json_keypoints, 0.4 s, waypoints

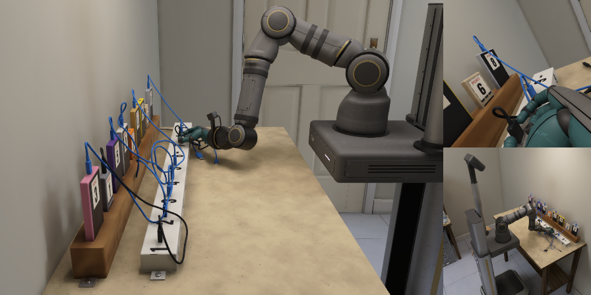R 563 -96 870, 97 -3 -25, -3 -100 -2, 11, tips 14 23 91, 14 56 91, 5 36 63. Base. Camera 473 1068 1243, -3 -94 -33, -100 3 1
{"arm": {"points": [446.8, -93.1, 900.7, 563.2, -80.9, 870.4, 562.3, -111.4, 869.9], "thumb": [14.2, 22.9, 90.6], "index": [14.4, 56.4, 91.0], "middle": [5.3, 35.6, 62.7]}, "base": [0.0, 0.0, 0.000]}

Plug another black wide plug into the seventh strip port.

{"arm": {"points": [454.1, -99.3, 924.0, 561.9, -82.5, 871.4, 562.1, -114.6, 871.4], "thumb": [14.1, 22.5, 90.8], "index": [14.0, 56.7, 90.9], "middle": [5.6, 38.0, 65.8]}}
